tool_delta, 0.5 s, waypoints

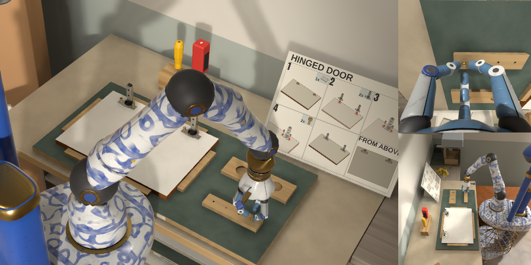R 199 1342 1144, 0 100 0, -47 0 88, 18, tips 0 -17 146, 15 8 147, -15 9 146. Base. Camera 1411, 3 68 73, 100 -4 0

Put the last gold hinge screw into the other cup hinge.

R500501520500500500501t500500500i499499500m500500500
